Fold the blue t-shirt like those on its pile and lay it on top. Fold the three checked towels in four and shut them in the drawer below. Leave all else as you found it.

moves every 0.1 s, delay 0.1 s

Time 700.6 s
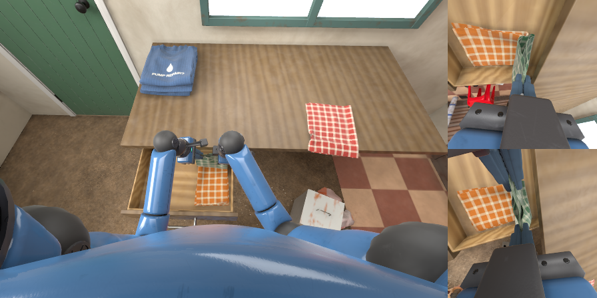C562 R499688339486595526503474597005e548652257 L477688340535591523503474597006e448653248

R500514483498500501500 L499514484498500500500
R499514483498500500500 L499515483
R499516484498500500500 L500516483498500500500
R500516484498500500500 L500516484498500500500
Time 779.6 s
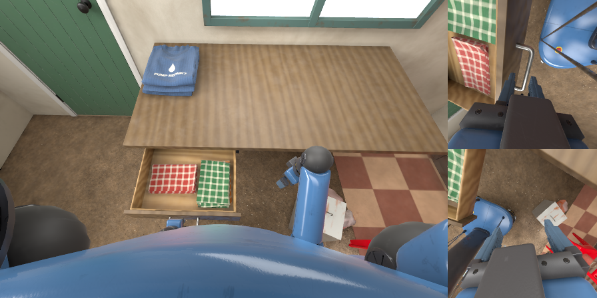C562 R566678313501599514586492550090e554652233 L459712275501594533497533406031e395628217

R512498498500508501500 L500509499501500500500
R509498498500506500500 L500506499501500500500
hold
hold
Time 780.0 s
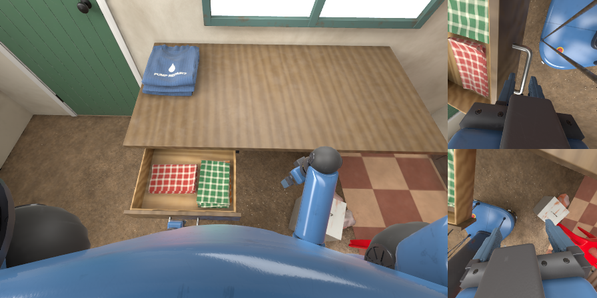C562 R569677313501599514590493543094e553652234 L459714275501594534497534406031e393629220

hold
L500506501
L500512502501500500500
L500515503
L500517504
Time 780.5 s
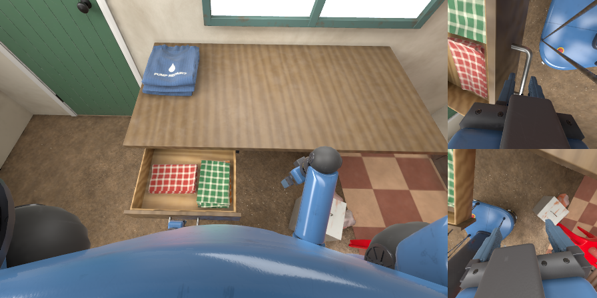C562 R569677313501599514590493543094e553652234 L459718276501594535497535406031e396630219

L500516503501500500500
L500513502
L500507502
hold
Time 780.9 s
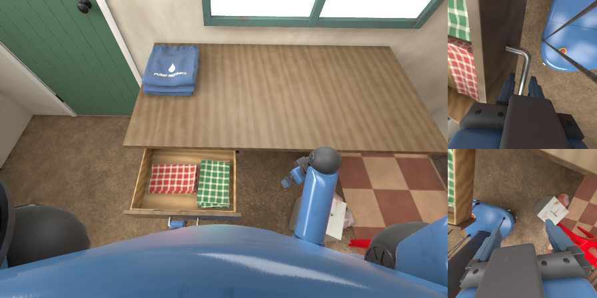C562 R569677313501599514590493543094e553652234 L459724277501593536497536407031e399632218

L500500500
hold
L500500500500500500469
hold
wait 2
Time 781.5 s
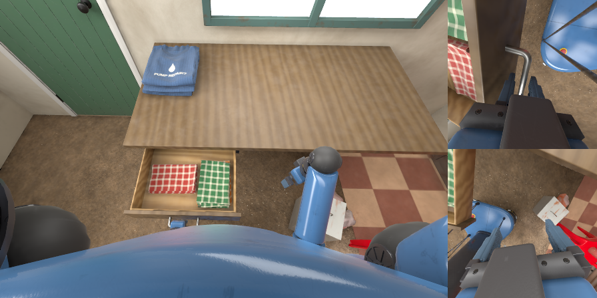C562 R569677313501599514590493543094e553652234 L459725277501593536497536407031e399632218

hold
hold
hold
hold
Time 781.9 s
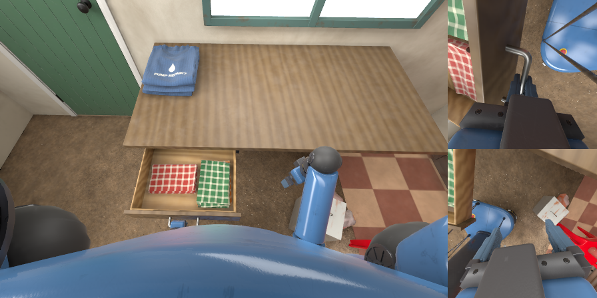C562 R569677313501599514590493543094e553652234 L459725277501593536498536407012e399632217

L501499505
L501499512501501500500
L501499517502501500500
L501499520503501500500
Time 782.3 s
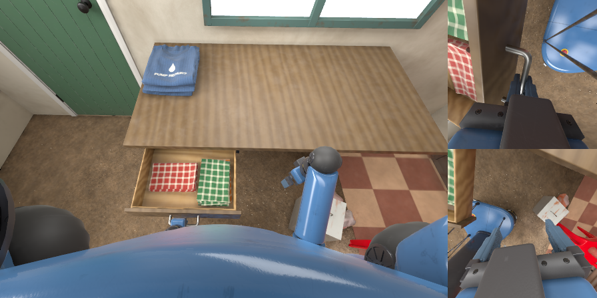C562 R569677313501599514590493543094e554652234 L459725281501593536498536407012e408633210

L501499522504501500500
L501499524504501500500
L501499525503501500500
L501499527503501500500
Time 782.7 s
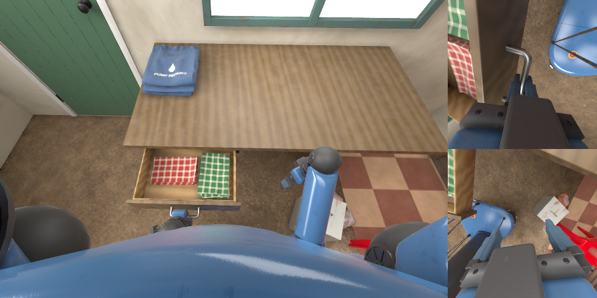C562 R569677313501599514590493543094e553652234 L459725291501592540498540408012e422637205

L502499528504501500500
L502499529504501500500
L502499530504501500500
L502499531505501500500
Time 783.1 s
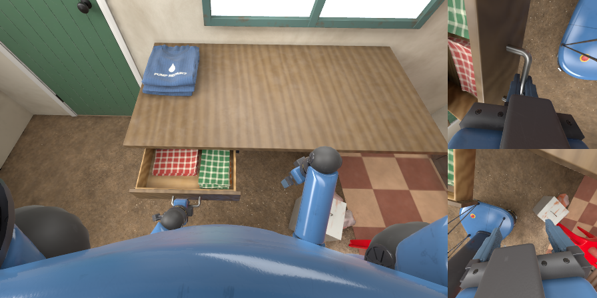C562 R569677313501599514590493543094e554652234 L460725303501590544498544410012e432642209

L502499531505501500500
L502499531504501500500
L502499532504501500500
L502499532504501500500
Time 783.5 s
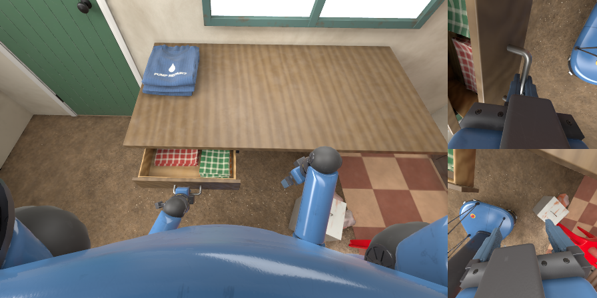C562 R569677313501599514590493543094e553652234 L460724317501587549498549413012e438646216

L502499531504501500500
L502499531504501500500
L502499530504501500500
L502499528504501500500
